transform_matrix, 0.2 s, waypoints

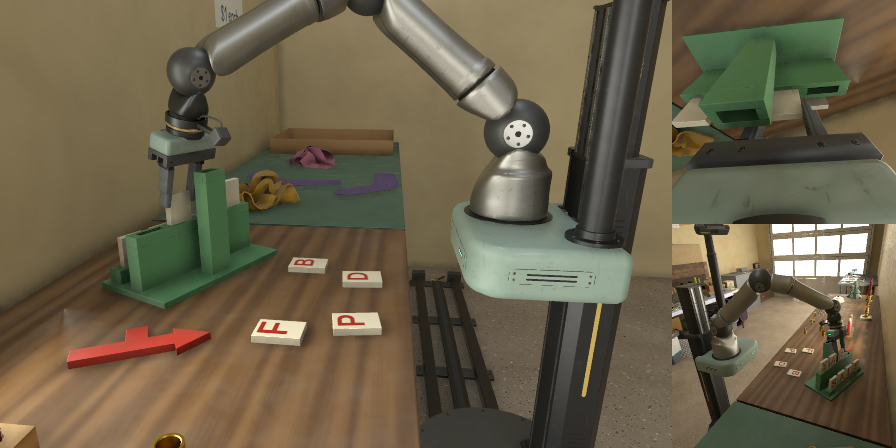R 651 136 156, 24 -11 -97, 42 91 0, 49. Base. Camera 275 971 374, 10 -95 -30, -99 -11 0
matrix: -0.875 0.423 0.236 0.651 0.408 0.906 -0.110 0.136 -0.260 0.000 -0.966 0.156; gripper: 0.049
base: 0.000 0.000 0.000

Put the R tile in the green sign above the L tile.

matrix: -0.874 0.425 0.235 0.651 0.409 0.905 -0.116 0.136 -0.262 -0.005 -0.965 0.154; gripper: 0.055
